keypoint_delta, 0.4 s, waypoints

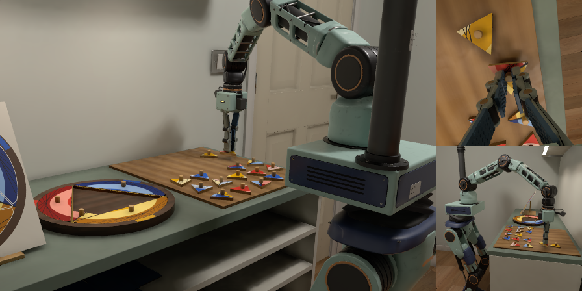R 52 353 1565, -1 100 1, 65 0 76, 11. Base. Camera 410, 1 22 98, 100 -4 0

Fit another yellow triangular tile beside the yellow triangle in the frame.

R456469429505501503499501497 B500500500
